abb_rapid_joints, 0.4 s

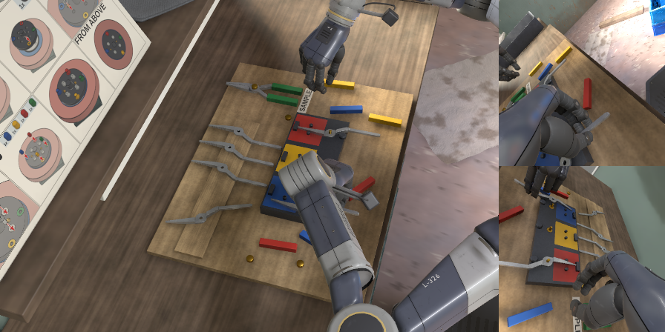R joints 58 69 -70 92 90 -80 -36, 493 -211 101, 0 0 -100, 44 90 0, 13, tips 15 33 123, 23 61 125, 6 61 125, -10 40 65, -21 39 59. L joints 44 80 -94 100 108 -62 -51, 400 61 52, 0 0 -100, 16 99 0, 2, tips 15 -37 124, 23 -54 125, 6 -53 126, -9 -40 59, -21 -40 54. Torso joints 497. Base. Camera 267 815 1094, 24 -59 -77, -95 -32 -5
T_ROB_R: MoveAbsJ [58.4,68.7,-69.7,91.5,90.2,-79.7,-36.5], vmax, fine, tool0;
T_ROB_R: g_MoveTo 13.2;
T_ROB_R: Set_thumb [15.4,33.0,123.3];
T_ROB_R: Set_index [23.2,61.0,125.0];
T_ROB_R: Set_middle [6.1,61.4,124.6];
T_ROB_R: Set_ring [-9.6,40.1,65.0];
T_ROB_R: Set_little [-21.4,38.8,59.0];
T_ROB_L: MoveAbsJ [44.3,80.4,-94.1,99.6,107.6,-61.8,-50.6], vmax, fine, tool0;
T_ROB_L: g_MoveTo 1.9;
T_ROB_L: Set_thumb [15.3,-36.9,124.4];
T_ROB_L: Set_index [23.5,-54.3,125.1];
T_ROB_L: Set_middle [5.8,-53.2,125.7];
T_ROB_L: Set_ring [-9.4,-40.5,59.0];
T_ROB_L: Set_little [-21.1,-40.0,53.6];
Set_torso [497.1];
Set_base [0.0,0.0,0.0];

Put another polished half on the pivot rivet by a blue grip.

T_ROB_R: MoveAbsJ [40.8,72.0,-69.9,81.1,91.0,-76.7,-38.5], vmax, fine, tool0;
T_ROB_R: g_MoveTo 18.3;
T_ROB_R: Set_thumb [15.4,29.8,124.5];
T_ROB_R: Set_index [23.7,63.2,125.2];
T_ROB_R: Set_middle [6.1,63.2,124.8];
T_ROB_R: Set_ring [-9.6,40.2,65.4];
T_ROB_R: Set_little [-21.3,39.0,60.2];
T_ROB_L: MoveAbsJ [41.5,84.0,-93.2,103.8,102.8,-56.5,-38.2], vmax, fine, tool0;
T_ROB_L: g_MoveTo 0.0;
T_ROB_L: Set_thumb [16.5,-55.0,118.0];
T_ROB_L: Set_index [21.7,-46.1,121.9];
T_ROB_L: Set_middle [5.6,-43.8,120.6];
T_ROB_L: Set_ring [-10.3,-41.8,56.3];
T_ROB_L: Set_little [-21.1,-40.9,51.9];
Set_torso [495.9];
Set_base [0.0,0.1,0.0];
